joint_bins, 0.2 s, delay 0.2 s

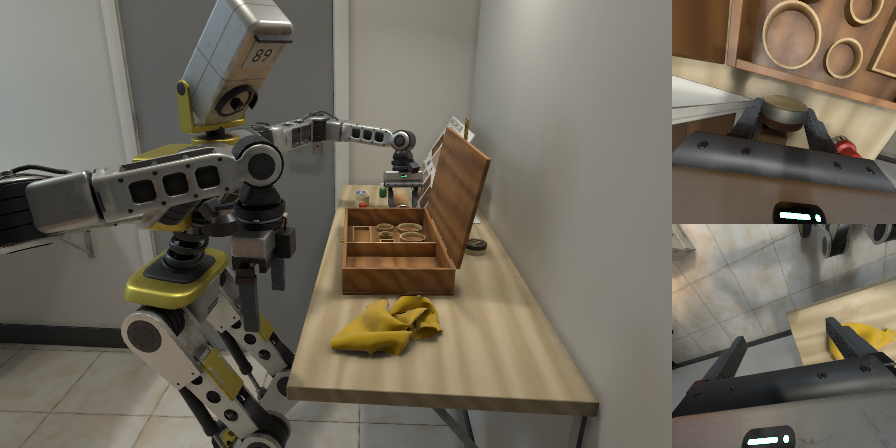R joints 44 104 -27 127 -71 98 -149, 275 -385 967, 0 0 -100, 0 100 0, 110. L joints 97 75 -101 94 101 -80 118, 432 393 857, 4 -19 -98, -98 -19 0, 56. Torso joints 321. Base. Camera 494 -969 1311, -18 92 -34, 98 19 -1

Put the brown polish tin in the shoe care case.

128 128 128 128 128 128 128 255 128 127 128 128 127 127 129 156 128 128 128 128
